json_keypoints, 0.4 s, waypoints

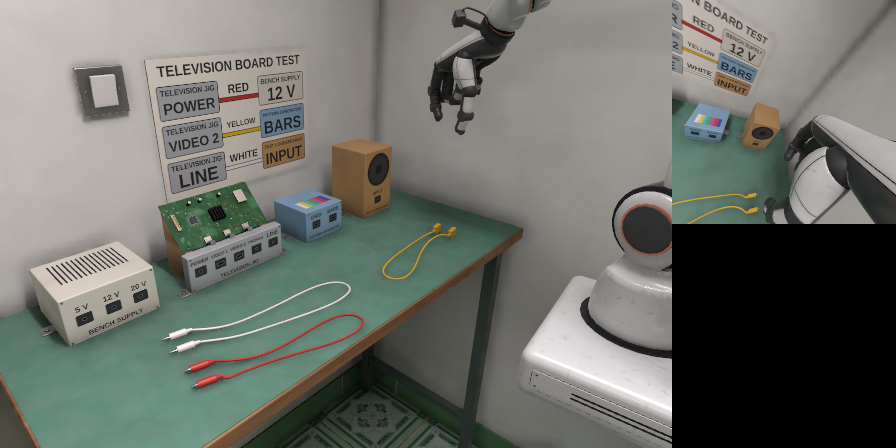R 502 -166 291, 5 3 -100, 86 -52 2, 44, tips 22 19 176, 22 107 169, 9 62 105, -14 57 93, -30 55 85. Base. Camera 45 789 508, 57 -71 -41, -78 -63 0
{"arm": {"points": [496.5, -170.5, 410.3, 474.9, -149.7, 289.8, 529.7, -182.9, 291.3], "thumb": [21.7, 19.1, 176.0], "index": [21.5, 106.8, 169.3], "middle": [8.6, 62.2, 105.4], "ring": [-14.2, 56.7, 93.4], "little": [-30.5, 55.3, 84.5]}, "base": [0.0, 0.0, 0.000]}

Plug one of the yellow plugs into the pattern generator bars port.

{"arm": {"points": [495.2, -169.3, 380.4, 489.2, -149.5, 259.9, 520.4, -184.3, 261.7], "thumb": [22.5, 30.7, 158.1], "index": [24.6, 91.8, 156.3], "middle": [8.5, 61.8, 105.9], "ring": [-14.2, 56.8, 93.4], "little": [-29.8, 55.2, 85.0]}}
